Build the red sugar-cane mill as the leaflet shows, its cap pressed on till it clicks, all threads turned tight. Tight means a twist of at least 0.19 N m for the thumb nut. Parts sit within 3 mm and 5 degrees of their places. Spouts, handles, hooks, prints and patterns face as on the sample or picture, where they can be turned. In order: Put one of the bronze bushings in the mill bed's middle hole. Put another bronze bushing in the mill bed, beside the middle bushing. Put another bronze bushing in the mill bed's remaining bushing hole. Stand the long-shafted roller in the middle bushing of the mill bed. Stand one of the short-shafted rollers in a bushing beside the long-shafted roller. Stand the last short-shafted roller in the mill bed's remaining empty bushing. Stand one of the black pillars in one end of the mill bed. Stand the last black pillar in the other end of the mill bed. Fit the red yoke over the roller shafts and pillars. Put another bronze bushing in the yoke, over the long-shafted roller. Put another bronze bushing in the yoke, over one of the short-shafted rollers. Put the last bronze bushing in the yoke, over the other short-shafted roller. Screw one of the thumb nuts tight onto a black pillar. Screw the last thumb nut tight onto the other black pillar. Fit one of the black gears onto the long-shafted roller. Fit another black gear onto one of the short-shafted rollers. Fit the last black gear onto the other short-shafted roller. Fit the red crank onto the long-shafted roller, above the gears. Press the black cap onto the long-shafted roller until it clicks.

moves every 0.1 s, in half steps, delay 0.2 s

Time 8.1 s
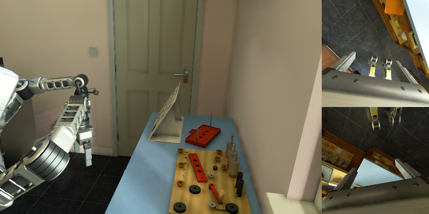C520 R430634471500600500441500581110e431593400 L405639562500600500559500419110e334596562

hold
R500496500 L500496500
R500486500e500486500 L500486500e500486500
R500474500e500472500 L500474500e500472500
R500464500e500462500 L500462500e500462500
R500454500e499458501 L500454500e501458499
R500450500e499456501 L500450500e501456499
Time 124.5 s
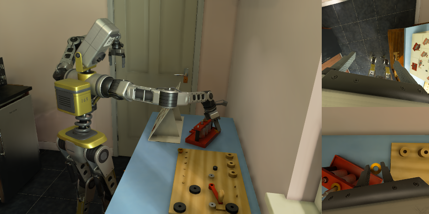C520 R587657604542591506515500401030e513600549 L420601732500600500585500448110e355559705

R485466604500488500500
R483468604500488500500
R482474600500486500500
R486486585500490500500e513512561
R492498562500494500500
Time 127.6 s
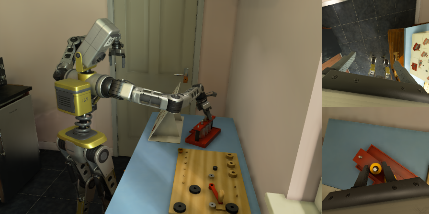C520 R581660641542590513528500404039e520613572 L420601732500600500585500448110e355559705

R493476491501502502500
R486452481
R476432467501506502500
R466424451501508502500
R460426438499510504500
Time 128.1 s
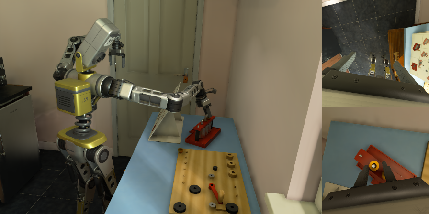C520 R578650636541590512526501403039e520609568 L420601732500600500585500448110e355559705

R458438429498512507507
R460476422500514506500
R462516415499516504500
R460544414498516507500
R457556419500514506500
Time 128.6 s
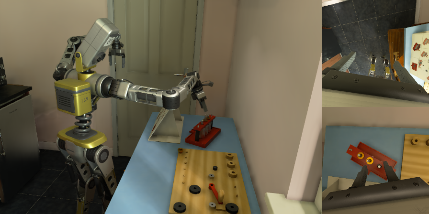C520 R567640617539592507514501401046e513598549 L420601732500600500585500448110e355559705

R452558422500514506500e453456440
R446556426500514506500
R443552429499512504500
R439550428497512505500
R435548429499512504500
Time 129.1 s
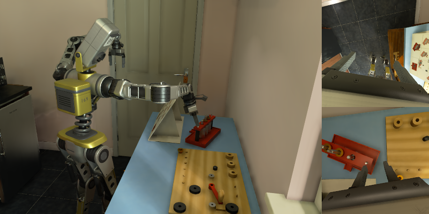C520 R553655595535594501501501400046e500586533 L420601732500600500585500448110e355559705

R434550433499510504500
R436556439499510504500
R444562447499510504500
R464560466e496506495
R483552484
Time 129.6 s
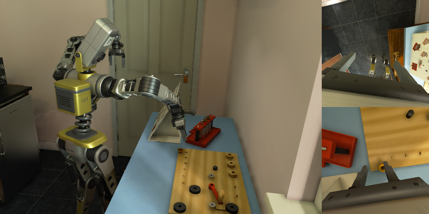C520 R536670578531595497491500400046e490577527 L420601732500600500585500448110e355559705

R493532496
R498510499
hold
hold
R502510499
R504520499
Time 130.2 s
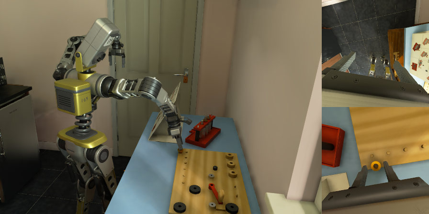C520 R533677576531595497490500400046e491580527 L420601732500600500585500448110e355559705

R502524499500502500500
R501520502
R501512502
R500504500
hold
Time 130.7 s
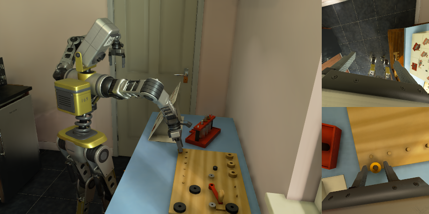C520 R534682576531595497489500401046e494582529 L420601732500600500585500448110e355559705

R500500500500500500460
R500500500500500500460
R500500500500500500470
hold
hold
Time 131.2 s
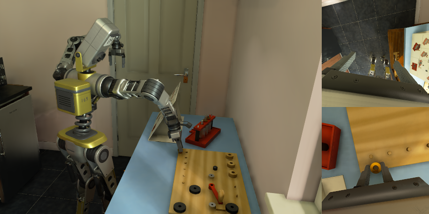C520 R534682576531595497489500401030e494582529 L420601732500600500585500448110e355559705

hold
R509480512500498500500
R523458525500494500500
R540446541500492500500
R556440551500492500500
R562436558500490500500
R562434558500490500500
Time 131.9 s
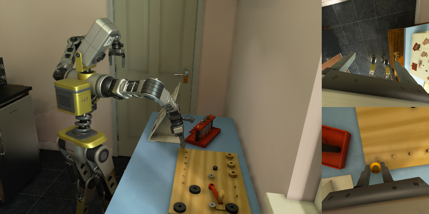C520 R540673582531595498494500400030e496582530 L420601732500600500585500448110e355559705

R556432559500490500500
R550428561500488500500
R540426564500488500500
R533430568499488498500
R542458576499486498500
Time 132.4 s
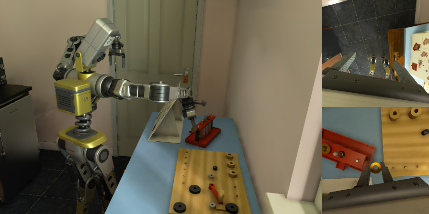C520 R556654599530595501504500400030e505590537 L420601732500600500585500448110e355559705

R551488579502484499500
R548508568502488499500
R534512547499492498500
R517508524499494498500
R506502507
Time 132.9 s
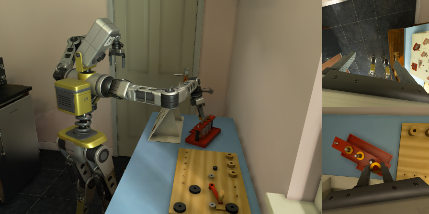C520 R567648618530595505516500401030e515601553 L421601732500600500585500448110e355559705

hold
hold
R498514499
R498526499
R500532500
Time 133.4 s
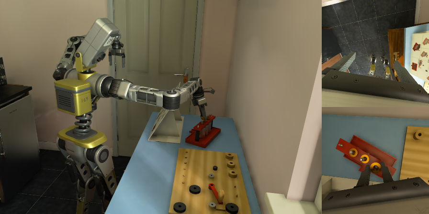C520 R568648620530595506518500402030e516602554 L420601732500600500585500448110e355559705

R500534500
R498530501
R498522501
R498520499
R498524499499500502500
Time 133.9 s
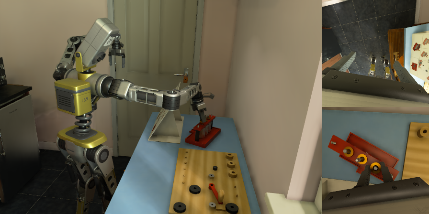C520 R568657620530595505518500402030e516603554 L420601732500600500585500448110e355559705

R498530499
R495534497
R495536497499500504500
R493538498498500507500
R493540498
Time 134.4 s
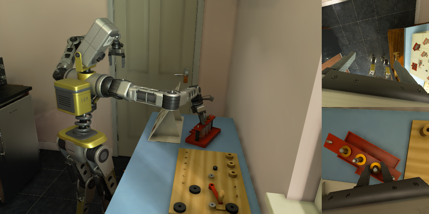C520 R568660620531595506518500402030e515603554 L420601732500600500585500448110e355559705

hold
hold
R497522497499500502500
R499504498498502501510
R500502500499502502509
R502494499
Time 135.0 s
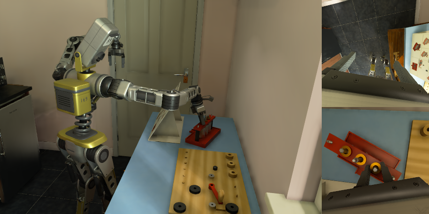C520 R568660619532595506517501402033e515603553 L420601732500600500585500448110e355559705

R499476490
R499456475501502502500
R499446451501504504500
R499446428500508506503
R498468411500510508500e470464450
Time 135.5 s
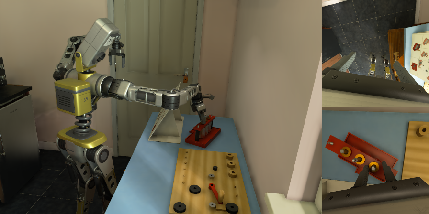C520 R568654616530595506516501401039e513599549 L420601732500600500585500448110e355559705

R499494405501510510500e463466450
R498518403501510510500e463466454
R498534403498510509500e465468462
R499538405498510509500e466476466
R499538405500510508500
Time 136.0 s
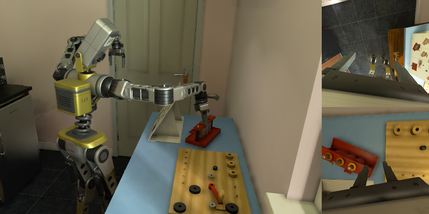C520 R567651591523597503507502400042e504589537 L420601732500600500585500448110e355559705

R499538405500510508500
R497538405500510508500
R497538405498510509500
R499538405498510509500
R499538405500508508500
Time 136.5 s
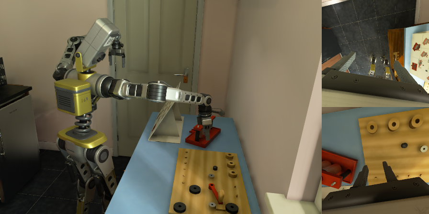C520 R567661564515599502497502400042e497585531 L420601732500600500585500448110e355559705

R497538405500508508500e496514493
R497538407500510508500
R497538407500510508500
R499538407498510509500
R498538411498510509500
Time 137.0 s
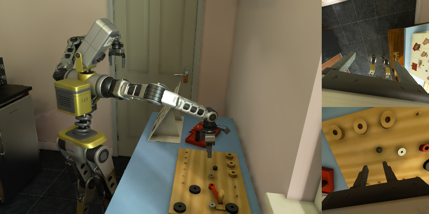C520 R566672538507600501488502401042e497589530 L420601732500600500585500448110e355559705

R497530428500508508500
R498520449499506504500
R501510473
hold
hold
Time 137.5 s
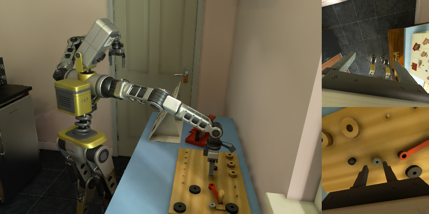C520 R566680519500600500480500402042e502595533 L420601732500600500585500448110e355559705

hold
hold
Re496506495
Re491512490
hold
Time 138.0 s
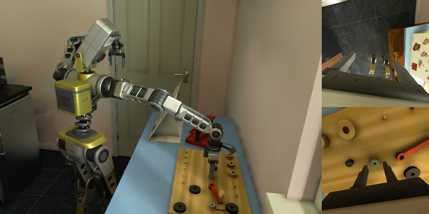C520 R566680519500600500480500402042e501595533 L420601732500600500585500448110e355559705

hold
hold
R500500500
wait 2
R502512501
R503524503501498502500
R502528501e513518511
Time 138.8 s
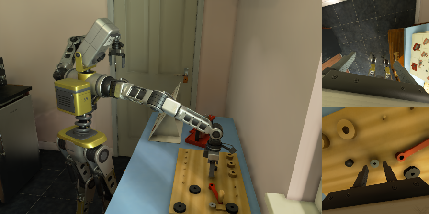C520 R566680519500600500480500402042e501597533 L420601732500600500585500448110e355559705

R502526499e510516508
Re507508504
R500504500
hold
R500500500500500500460
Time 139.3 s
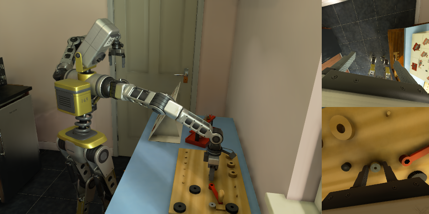C520 R566686519500600500481500402042e503600535 L420601732500600500585500448110e355559705

R500500500500500500460
R500500500500500500470
hold
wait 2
R504478505500502500500
R507454511
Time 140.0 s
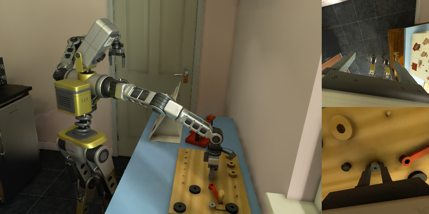C520 R566686519500600500481500402026e503600535 L420601732500600500585500448110e355559705

R509432516500504500500
R512424522500504500500
R510440520
R506464515500502500500
R504486507
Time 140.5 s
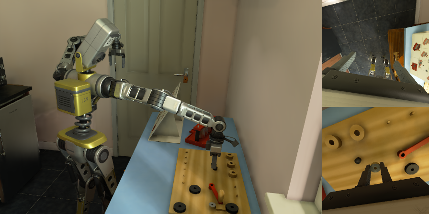C520 R569670523500600500479500402026e500594532 L420601732500600500585500448110e355559705

hold
R500500500
hold
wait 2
Re501490504
Re509482510
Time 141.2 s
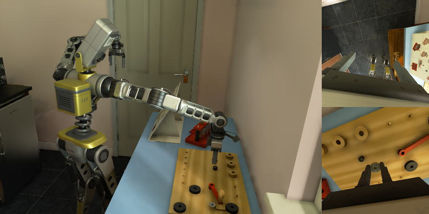C520 R569668524500600500478500402026e500593532 L420601732500600500585500448110e355559705

Re509480512
Re508480512
hold
Re509486512
Re511482516
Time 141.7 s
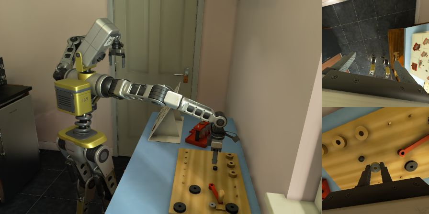C520 R569668524500600500478500402026e502589535 L420601732500600500585500448110e355559705

Re511484516
Re510486514
hold
Re504494507
hold
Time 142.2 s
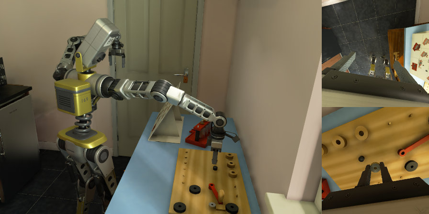C520 R569668524500600500478500402026e504585539 L420601732500600500585500448110e355559705

hold
hold
hold
R500500500 B500500505
B500500519
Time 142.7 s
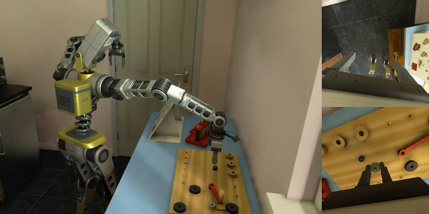C520 R569668524500600500478500402026e505584539 L420601732500600500585500448110e355559705

R501500502 L498500501 B500500537
R501500504 B500500550
B500500553
L498500500 B500500545
B500500529
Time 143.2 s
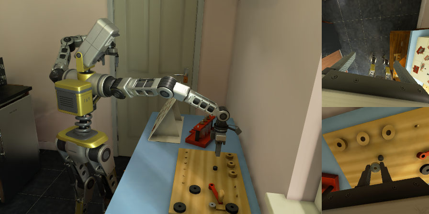C520 R579668550500600500492500400026e513585555 L402601735500600500592500460110e341559698

L502500500 B501500514
R500500498 B503500514
L502500500 B507500529
B510500546
R498498506 B512501555
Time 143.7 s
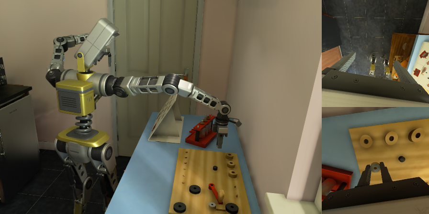C520 R584668569500600500501500400026e517585568 L390600736500600500595500469110e333559694

B512501555
L498500500 B510500545
R502500498 B507500529
R502500496 L502498498
R501500494 L504498499
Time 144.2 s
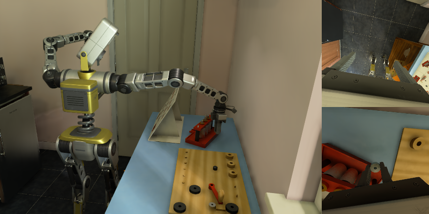C520 R588668609500600499519500402026e523585596 L367601739500600500599500487110e319559687

hold
L500500498
hold
hold
hold
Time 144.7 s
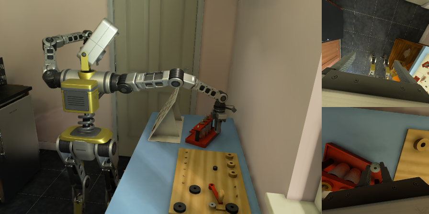C520 R588668608500600500519500402026e523584596 L368601739500600500599500486110e319559688

R499482520500502500500
R500462542500506500500
R498452566500510500500
R497450587500514500500
R498450595500516500500
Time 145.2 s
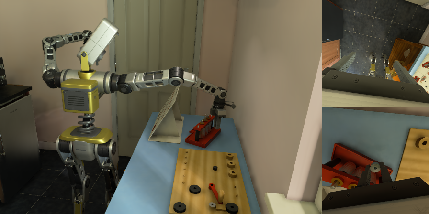C520 R588661617500600500515500401026e523582598 L368601739500600500599500487110e319559688

R498456595500514500500
R497476589502512500500
R499498579502510500500e512548526
R499510573502510500500e515578524
R501512563502510498500e512590526
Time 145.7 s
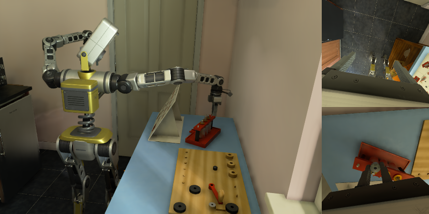C520 R587653641500600499502499400026e525587606 L368601739500600500599500487110e319559688

R501512551500508498500e507594535
R501506533500506498500e501568533
Re500524516
hold
hold
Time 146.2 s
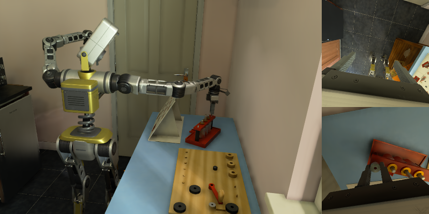C520 R587656652500600500495500400026e527606613 L368601739500600500599500486110e319559688

R500500500
Re502494498
Re502490498
Re502488498
Re502488498
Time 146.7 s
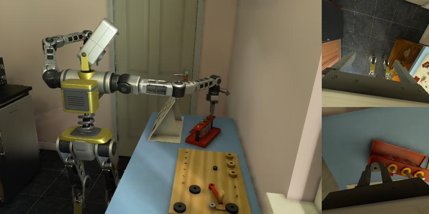C520 R587656652500600500496500400026e527605612 L368601739500600500599500487110e319559688

Re500488502
Re502492502
Re502494502
Re502494502
Re502494502
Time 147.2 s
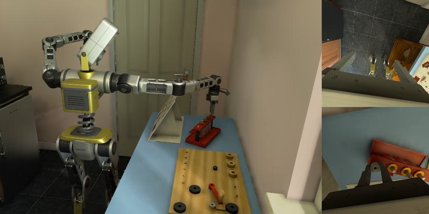C520 R587655652500600500496500400026e527603612 L368601739500600500599500487110e319559688

Re502494502
Re502494502
Re502494502
Re502494502
Re502494502
Re502494502
Re502494502
Re502494502
Re502494502
Re502494502
Re502494502
Re502494502
Re502494502
Re502494502
Re502494502
Re502494502
Re502494502
R500502500e502496500
Re502492502
Re502492502
Re500496502
Re500496502
Re500496502
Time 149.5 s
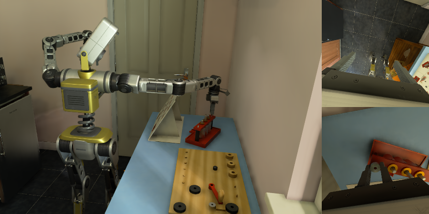C520 R587656652500600500496500400026e527602612 L368601739500600500599500487110e319559688

Re500496502
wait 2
R498502500
R498506498
R498510498
R500510500
R500510500
R500512500500500502500
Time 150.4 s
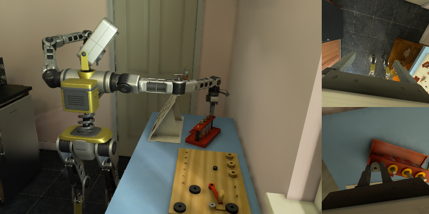C520 R587658652500600500496500400026e527602611 L368601739500600500599500487110e319559688

R500510500
hold
hold
R500502500500542500504
R500500500498582500500
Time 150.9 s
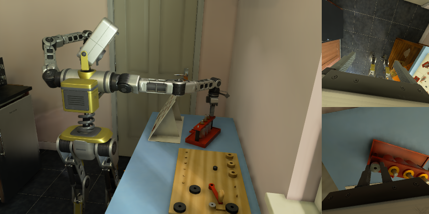C520 R587659652500600500496500400026e527603612 L368601739500600500599500487110e319559688

R500500500498596500500
R500500500500592500500
R500500500500570500500
R500500500500546500500
R500500500500534500500
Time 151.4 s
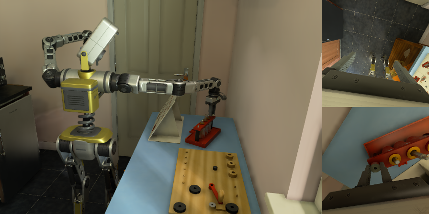C520 R587659652500600500427500431026e527603612 L368601739500600500599500487110e319559688

R500500500498532500500
R500500500498532500500
R500500500500536500500
R500500500500560500500
R500500500500580500500
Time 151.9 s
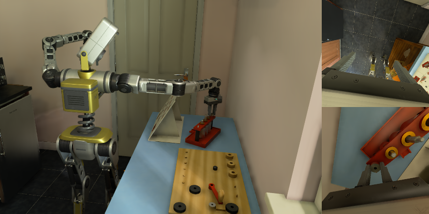C520 R587659652500600500409500459026e527603612 L368601739500600500599500487110e319559688

R500500500500568500500
R500498500500544500500
R500498500500534500500
R500498500500532500500
R500498500500532500500
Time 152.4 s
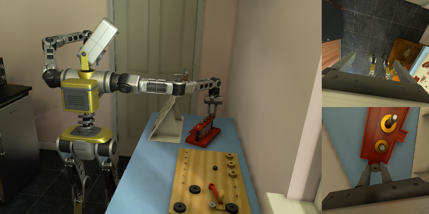C520 R587659652500600500401500512026e527603612 L368601739500600500599500487110e319559688

R498498500500536500500
R498498500500558500500
R498498500500576500500
R500498500500554500500
R500498500500520500500
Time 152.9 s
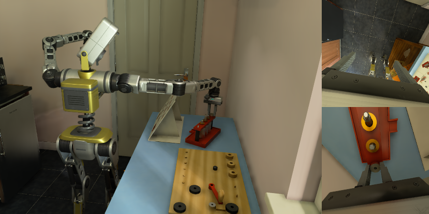C520 R587659652500600500418500557026e527603612 L368601739500600500599500487110e319559688

hold
hold
R498498500500454500510
R498498500500408500508
R500500500500392500500
